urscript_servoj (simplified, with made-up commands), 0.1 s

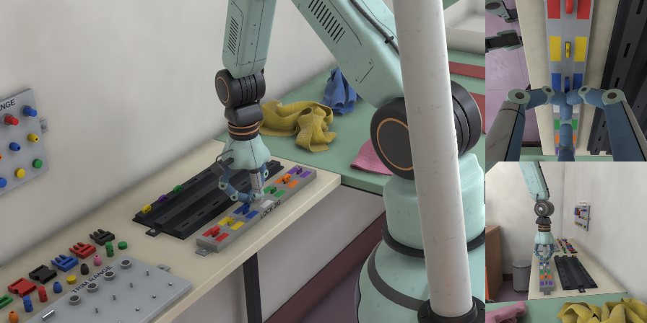R joints 31 35 117 11 22 5, 349 -230 38, 0 0 -100, 69 -72 0, 0, tips 0 -7 133, 7 4 134, -7 4 133. Torso joints 277. Base. Camera -176 1067 855, 34 -82 -46, -94 -34 -7
servoj([0.5461, 0.6090, 2.0414, 0.1875, 0.3788, 0.0901])
rq_move(255)
set_thumb([0.000, -0.007, 0.133])
set_index([0.007, 0.004, 0.134])
set_middle([-0.007, 0.004, 0.133])
set_torso([0.277])
set_base([0.000, 0.000, 0.0000])

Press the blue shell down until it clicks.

servoj([0.5454, 0.6167, 2.0395, 0.1899, 0.3733, 0.0887])
set_thumb([0.000, -0.003, 0.131])
set_index([0.002, 0.001, 0.130])
set_middle([-0.003, 0.001, 0.130])
